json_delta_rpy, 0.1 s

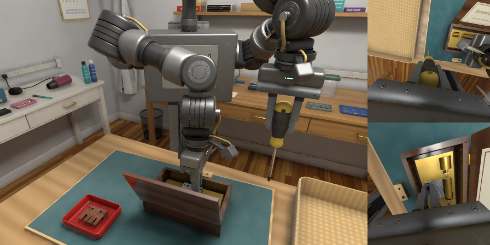R 552 17 70, 0 0 -100, 93 -36 0, 8. L 578 189 260, 0 1 -100, -44 -90 -1, 33. Camera 1002 -7 488, -88 -2 -47, -1 100 -1

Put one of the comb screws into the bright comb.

{"right": {"grip": 0.18}, "left": {"grip": 0.00}}
